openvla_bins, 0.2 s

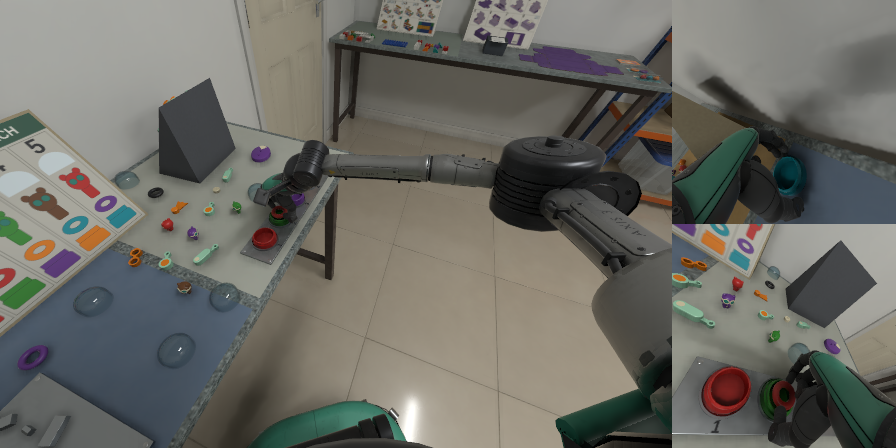R -138 -26 636, -4 65 76, -75 -52 41, 20, tips 16 22 107, 17 70 107, 6 44 65, -10 41 59, -21 40 53. L -859 417 229, -3 66 75, 83 -40 39, 65, tips 15 -7 124, 24 -87 125, 7 -87 125, -10 -40 66, -21 -39 60. Base. Head -14 42. Camera 491, 3 -65 -76

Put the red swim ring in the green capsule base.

128 128 128 128 128 128 12 128 128 128 128 128 128 128 128 128 128 128 128 128 128 128 128 128 128 128 128 128 174 128 128 128 128 128 128 128 128 128 128 128 128 128 128 128 128 128 128 128 128
